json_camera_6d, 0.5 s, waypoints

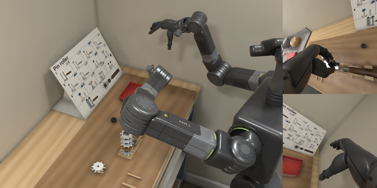R 89 -256 1509, -31 55 78, -72 -67 19, 96, tips 15 -12 123, 21 106 124, 4 106 125, -13 107 122, -28 104 102. L -36 89 1331, -1 77 64, 98 -12 16, 19, tips 15 -31 124, 23 -66 125, 6 -64 125, -10 -43 56, -22 -42 51. Base. Camera 1100, 1 -77 -64
{"right": {"position": [0.089, -0.256, 1.509], "rotation": [-0.621, 0.500, -0.603, -0.720, -0.668, 0.188], "gripper": 0.096, "thumb": [0.015, -0.012, 0.123], "index": [0.021, 0.106, 0.124], "middle": [0.004, 0.106, 0.125], "ring": [-0.013, 0.107, 0.122], "little": [-0.028, 0.104, 0.102]}, "left": {"position": [-0.036, 0.089, 1.331], "rotation": [-0.201, -0.627, 0.753, 0.980, -0.120, 0.162], "gripper": 0.019, "thumb": [0.015, -0.031, 0.124], "index": [0.023, -0.066, 0.125], "middle": [0.006, -0.064, 0.125], "ring": [-0.010, -0.043, 0.056], "little": [-0.022, -0.042, 0.051]}, "base": [0.000, 0.000, 0.000]}

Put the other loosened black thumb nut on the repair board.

{"right": {"position": [0.089, -0.256, 1.509], "rotation": [-0.621, 0.501, -0.602, -0.720, -0.668, 0.187], "gripper": 0.096, "thumb": [0.015, -0.012, 0.123], "index": [0.021, 0.106, 0.124], "middle": [0.004, 0.106, 0.125], "ring": [-0.013, 0.107, 0.122], "little": [-0.028, 0.104, 0.102]}, "left": {"position": [-0.066, 0.034, 1.380], "rotation": [-0.177, -0.631, 0.755, 0.984, -0.103, 0.145], "gripper": 0.004, "thumb": [0.017, -0.047, 0.118], "index": [0.022, -0.055, 0.122], "middle": [0.006, -0.055, 0.122], "ring": [-0.010, -0.042, 0.056], "little": [-0.022, -0.042, 0.051]}, "base": [0.000, 0.000, 0.000]}
